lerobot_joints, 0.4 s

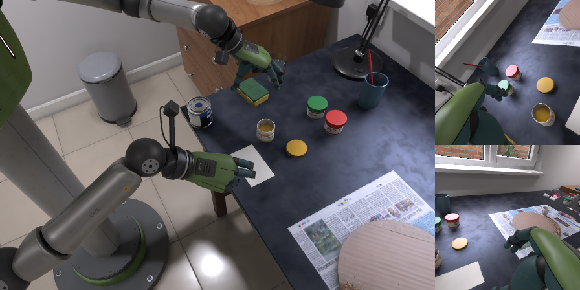R joints 31 24 -39 102 18 -62 65, 612 -67 174, 21 47 -85, 97 -20 13, 66, tips 15 7 125, 23 88 126, 6 88 125, -10 40 66, -21 39 60. L joints 50 32 -49 89 29 -78 48, 652 198 174, -1 -1 -100, -99 -13 1, 96, tips 15 12 123, 23 -106 124, 6 -106 125, -10 -40 66, -21 -39 60. Camera 681 -486 823, -13 59 -80, 99 12 -7
{"right_j1.pos": 30.9, "right_j2.pos": 24.5, "right_j3.pos": -38.6, "right_j4.pos": 102.5, "right_j5.pos": 17.6, "right_j6.pos": -61.6, "right_j7.pos": 65.1, "right_grip.pos": 69, "right_thumb_x.pos": 15.0, "right_thumb_y.pos": 6.8, "right_thumb_z.pos": 124.8, "right_index_x.pos": 23.5, "right_index_y.pos": 88.0, "right_index_z.pos": 125.7, "right_middle_x.pos": 6.0, "right_middle_y.pos": 88.1, "right_middle_z.pos": 125.4, "right_ring_x.pos": -9.7, "right_ring_y.pos": 40.0, "right_ring_z.pos": 66.2, "right_little_x.pos": -21.5, "right_little_y.pos": 39.1, "right_little_z.pos": 59.9, "left_j1.pos": 50.2, "left_j2.pos": 32.1, "left_j3.pos": -49.4, "left_j4.pos": 88.8, "left_j5.pos": 29.3, "left_j6.pos": -78.3, "left_j7.pos": 47.7, "left_grip.pos": 100, "left_thumb_x.pos": 15.1, "left_thumb_y.pos": 12.3, "left_thumb_z.pos": 123.0, "left_index_x.pos": 23.2, "left_index_y.pos": -105.5, "left_index_z.pos": 124.3, "left_middle_x.pos": 6.0, "left_middle_y.pos": -106.1, "left_middle_z.pos": 125.3, "left_ring_x.pos": -9.8, "left_ring_y.pos": -39.9, "left_ring_z.pos": 66.1, "left_little_x.pos": -21.5, "left_little_y.pos": -39.1, "left_little_z.pos": 59.7}

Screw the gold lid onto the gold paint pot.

{"right_j1.pos": 19.5, "right_j2.pos": 14.5, "right_j3.pos": -36.3, "right_j4.pos": 97.0, "right_j5.pos": -1.3, "right_j6.pos": -47.8, "right_j7.pos": 81.1, "right_grip.pos": 70, "right_thumb_x.pos": 15.1, "right_thumb_y.pos": 5.7, "right_thumb_z.pos": 124.8, "right_index_x.pos": 23.4, "right_index_y.pos": 88.5, "right_index_z.pos": 125.6, "right_middle_x.pos": 6.0, "right_middle_y.pos": 88.7, "right_middle_z.pos": 125.4, "right_ring_x.pos": -9.7, "right_ring_y.pos": 40.1, "right_ring_z.pos": 66.3, "right_little_x.pos": -21.3, "right_little_y.pos": 39.1, "right_little_z.pos": 59.7, "left_j1.pos": 53.8, "left_j2.pos": 20.4, "left_j3.pos": -53.7, "left_j4.pos": 66.4, "left_j5.pos": 26.3, "left_j6.pos": -65.7, "left_j7.pos": 44.0, "left_grip.pos": 100, "left_thumb_x.pos": 15.0, "left_thumb_y.pos": 11.9, "left_thumb_z.pos": 123.1, "left_index_x.pos": 22.6, "left_index_y.pos": -105.6, "left_index_z.pos": 124.3, "left_middle_x.pos": 5.5, "left_middle_y.pos": -106.2, "left_middle_z.pos": 125.3, "left_ring_x.pos": -9.8, "left_ring_y.pos": -40.2, "left_ring_z.pos": 66.1, "left_little_x.pos": -21.3, "left_little_y.pos": -39.1, "left_little_z.pos": 59.7}
